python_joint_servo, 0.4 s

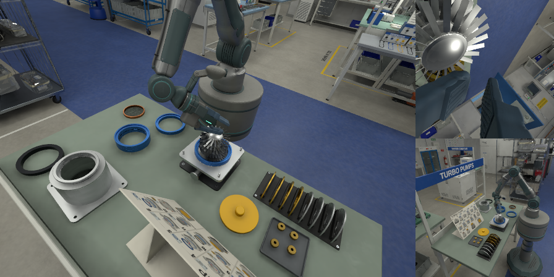R joints -15 33 119 44 77 -96, 316 248 221, -67 52 -53, -66 -9 75, 19. Torso joints 241. Base. Camera 740 572 647, -53 -49 -69, -74 66 10
arm.servo_j([-0.256, 0.573, 2.080, 0.766, 1.339, -1.674])
arm.gripper.move(0.019)
torso.move(0.241)
base.move(0.000, 0.000, 0.000)

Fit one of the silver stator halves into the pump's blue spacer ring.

arm.servo_j([-0.447, 0.563, 2.002, 0.685, 1.302, -1.716])
